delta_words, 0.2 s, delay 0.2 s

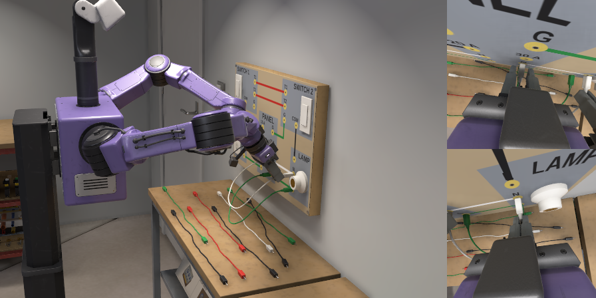R 179 513 1519, 55 81 21, 36 0 -93, 6. L 149 497 1679, 54 82 20, 35 0 -93, 24. Camera 1563, 0 27 96, 100 -2 0

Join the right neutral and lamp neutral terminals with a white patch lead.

R right 7 up 2 tipright 1 close 6 L left 5 up 3 near 2 tipaway 0
